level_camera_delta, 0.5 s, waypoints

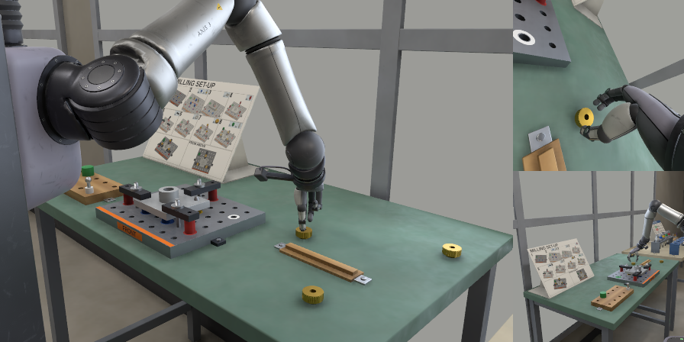R 101 383 939, 0 100 -1, 26 1 96, 41, tips 12 13 104, 20 66 105, 5 66 105, -8 34 55. Base. Camera 421, 0 28 96, 100 0 0

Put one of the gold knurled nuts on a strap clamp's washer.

R498514500500499500498t500502500i500498500m500498500r500500500 B500500500
